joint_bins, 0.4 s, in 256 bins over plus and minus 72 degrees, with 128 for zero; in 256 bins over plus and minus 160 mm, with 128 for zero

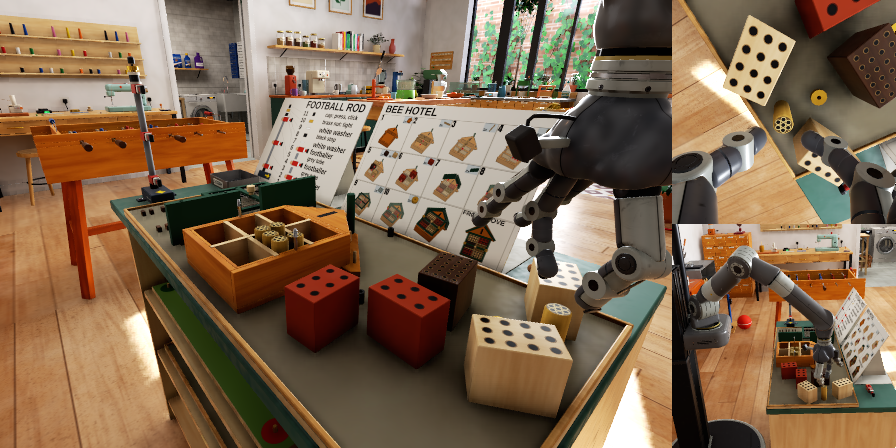R joints 50 48 30 93 -42 54 -77, 590 -274 127, 2 4 -100, 59 80 4, 35, tips 0 -30 176, 30 124 157, 0 28 178, -30 122 160. Torso joints 767. Camera 186 -328 309, 67 65 -36, 69 -72 0

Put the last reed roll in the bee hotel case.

126 133 126 128 127 123 131 35 128 134 127 128 125 131 128 120 126 128 124 132 128
